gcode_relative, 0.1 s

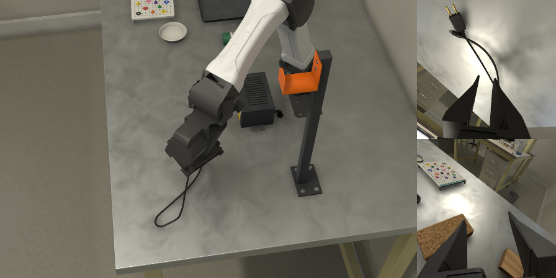R 289 -370 119, 80 48 -35, 60 -63 50, 75. L 346 509 53, 31 -15 -94, -52 80 -30, 25. Camera 419 1267 1118, -7 -60 -80, -99 15 -2

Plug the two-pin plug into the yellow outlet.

T2 G91 G1 X-5.1 Y-11.3 Z-0.9 A-3.5 B0.7 C-1.4 S22.3
